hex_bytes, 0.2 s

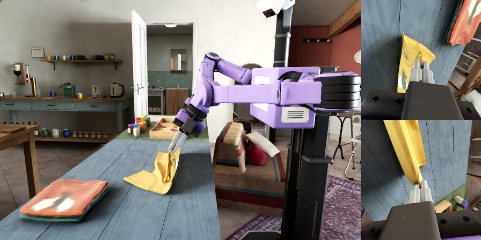R 12 235 1150, -53 85 4, -84 -53 7, 4. L -21 236 764, -52 85 5, -85 -53 7, 4. Base. Camera 1197, 0 19 98, 100 0 0

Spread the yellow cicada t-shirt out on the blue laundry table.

7FB6F883E821801801F498016F483D8197FD7FFF3B800800800
